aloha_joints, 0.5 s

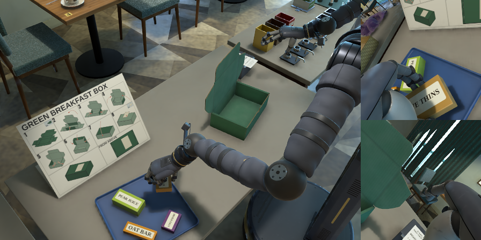R joints -5 80 -42 133 -35 -28 95, 404 -232 229, 43 20 -88, 79 38 48, 96, tips 16 -12 123, 24 105 124, 7 106 125, -10 40 66, -21 39 60. L joints -1 64 -25 94 22 -51 74, 459 517 95, 1 0 -100, -78 -63 -1, 50, tips 15 -12 124, 23 -77 125, 6 -77 125, -10 -42 56, -22 -42 51. Torso joints 840. Base. Camera 37 1020 1071, 39 -57 -72, -82 -57 0
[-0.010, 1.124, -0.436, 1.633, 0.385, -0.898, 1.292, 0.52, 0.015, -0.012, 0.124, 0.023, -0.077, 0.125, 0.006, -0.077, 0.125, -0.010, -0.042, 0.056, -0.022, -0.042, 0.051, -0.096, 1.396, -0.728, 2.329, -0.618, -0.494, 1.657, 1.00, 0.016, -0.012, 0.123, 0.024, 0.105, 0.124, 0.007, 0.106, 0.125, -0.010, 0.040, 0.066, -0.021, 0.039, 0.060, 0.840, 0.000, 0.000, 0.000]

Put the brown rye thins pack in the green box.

[-0.069, 1.099, -0.486, 1.947, 0.237, -1.079, 1.383, 0.36, 0.016, -0.025, 0.123, 0.023, -0.070, 0.125, 0.006, -0.070, 0.123, -0.010, -0.042, 0.057, -0.021, -0.042, 0.051, -0.095, 1.401, -0.727, 2.333, -0.614, -0.496, 1.657, 1.00, 0.016, -0.012, 0.123, 0.024, 0.106, 0.124, 0.007, 0.106, 0.125, -0.010, 0.040, 0.066, -0.021, 0.039, 0.060, 0.839, 0.000, 0.000, 0.000]
